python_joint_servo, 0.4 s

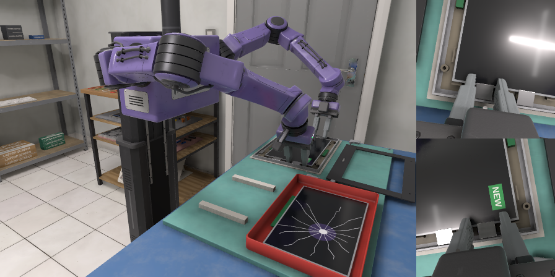R joints 100 17 65 92 -54 -52 -15, 478 66 34, -1 42 -91, 100 4 0, 38. L joints 139 60 13 102 -26 -58 -70, 467 333 35, 2 -42 -91, -100 -4 0, 28. Torso joints 714. Base. Camera 738 -745 400, -55 76 -35, 81 59 -1
right.servo_j([1.742, 0.300, 1.129, 1.607, -0.951, -0.907, -0.259])
right.gripper.move(0.038)
left.servo_j([2.425, 1.051, 0.227, 1.785, -0.447, -1.014, -1.220])
left.gripper.move(0.028)
torso.move(0.714)
base.move(0.000, 0.000, 0.000)

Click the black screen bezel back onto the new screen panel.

right.servo_j([1.752, 0.302, 1.139, 1.608, -0.938, -0.929, -0.250])
left.servo_j([2.441, 1.051, 0.225, 1.784, -0.439, -1.033, -1.216])
left.gripper.move(0.038)
torso.move(0.713)
